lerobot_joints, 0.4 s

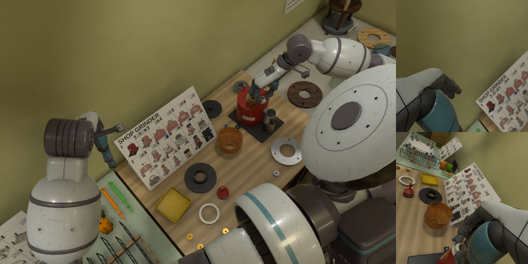R joints 81 60 -52 121 91 -69 -19, 590 -165 243, -1 0 -100, 30 96 0, 14, tips 21 41 153, 34 75 154, 9 76 155. L joints 33 83 33 124 86 -95 30, 517 480 509, 0 0 -100, -100 0 0, 119, tips 21 14 152, 30 -130 154, 6 -130 154. Torso joints 448. Base. Camera -4 361 1208, 51 -18 -85, -45 -89 -9
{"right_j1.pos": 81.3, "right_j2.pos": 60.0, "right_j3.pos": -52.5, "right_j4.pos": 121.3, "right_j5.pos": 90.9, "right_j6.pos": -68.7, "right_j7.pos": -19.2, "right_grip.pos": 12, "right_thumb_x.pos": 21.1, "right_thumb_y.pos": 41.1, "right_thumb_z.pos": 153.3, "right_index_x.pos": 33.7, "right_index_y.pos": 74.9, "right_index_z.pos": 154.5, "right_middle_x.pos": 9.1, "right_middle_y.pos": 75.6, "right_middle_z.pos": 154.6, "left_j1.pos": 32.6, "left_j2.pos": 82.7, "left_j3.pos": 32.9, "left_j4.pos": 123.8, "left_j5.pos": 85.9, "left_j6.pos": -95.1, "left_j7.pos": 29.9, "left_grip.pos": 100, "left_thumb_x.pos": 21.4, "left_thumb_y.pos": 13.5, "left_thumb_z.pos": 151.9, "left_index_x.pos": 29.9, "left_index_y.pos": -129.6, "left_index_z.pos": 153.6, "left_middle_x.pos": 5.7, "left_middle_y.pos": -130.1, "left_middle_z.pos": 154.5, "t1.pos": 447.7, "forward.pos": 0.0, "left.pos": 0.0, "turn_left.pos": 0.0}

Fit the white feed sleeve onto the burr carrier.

{"right_j1.pos": 83.7, "right_j2.pos": 57.5, "right_j3.pos": -54.1, "right_j4.pos": 115.9, "right_j5.pos": 82.1, "right_j6.pos": -67.1, "right_j7.pos": -7.1, "right_grip.pos": 0, "right_thumb_x.pos": 21.4, "right_thumb_y.pos": 49.9, "right_thumb_z.pos": 151.1, "right_index_x.pos": 32.8, "right_index_y.pos": 70.2, "right_index_z.pos": 153.2, "right_middle_x.pos": 8.9, "right_middle_y.pos": 70.8, "right_middle_z.pos": 152.7, "left_j1.pos": 32.6, "left_j2.pos": 82.7, "left_j3.pos": 33.0, "left_j4.pos": 123.8, "left_j5.pos": 86.0, "left_j6.pos": -95.1, "left_j7.pos": 29.8, "left_grip.pos": 100, "left_thumb_x.pos": 21.4, "left_thumb_y.pos": 13.5, "left_thumb_z.pos": 151.9, "left_index_x.pos": 29.9, "left_index_y.pos": -129.6, "left_index_z.pos": 153.6, "left_middle_x.pos": 5.7, "left_middle_y.pos": -130.1, "left_middle_z.pos": 154.5, "t1.pos": 447.1, "forward.pos": 0.1, "left.pos": 0.0, "turn_left.pos": 0.0}
